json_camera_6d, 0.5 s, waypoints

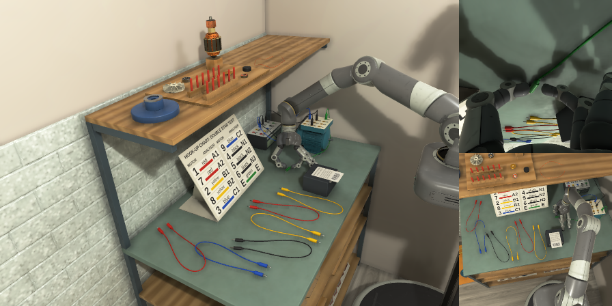R 280 70 1664, 3 98 22, 96 3 -28, 20, tips 0 -23 158, 30 125 157, 0 21 160, -30 124 158. Base. Camera 910, -6 -87 -49
{"arm": {"position": [0.280, 0.070, 1.664], "rotation": [0.277, -0.218, 0.936, 0.960, 0.030, -0.277], "gripper": 0.020, "thumb": [0.000, -0.023, 0.158], "index": [0.030, 0.125, 0.157], "middle": [0.000, 0.021, 0.160], "ring": [-0.030, 0.124, 0.158]}, "base": [0.000, 0.000, 0.000]}

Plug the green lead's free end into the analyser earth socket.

{"arm": {"position": [0.281, 0.075, 1.668], "rotation": [0.279, -0.214, 0.936, 0.960, 0.033, -0.279], "gripper": 0.015, "thumb": [0.000, -0.018, 0.158], "index": [0.030, 0.125, 0.157], "middle": [0.000, 0.016, 0.160], "ring": [-0.030, 0.125, 0.157]}, "base": [0.000, 0.000, 0.000]}
